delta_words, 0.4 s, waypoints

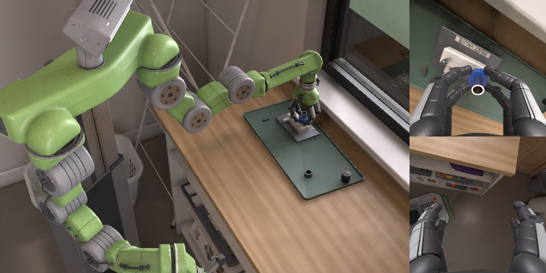R -7 1252 755, 41 90 14, 58 -14 -80, 126, tips 18 -74 147, 18 74 147, -18 74 147, -18 -74 147. L 324 1314 1549, 0 100 0, 78 0 -62, 20, tips 19 18 146, 18 -18 146, -18 -18 147, -18 19 146. Base. Camera 1391, -2 67 74, 100 4 0

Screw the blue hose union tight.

R right 0 tipaway 0 L right 0 cw 1 close 20t499469483i500544473m500543472r500456473 B500500500
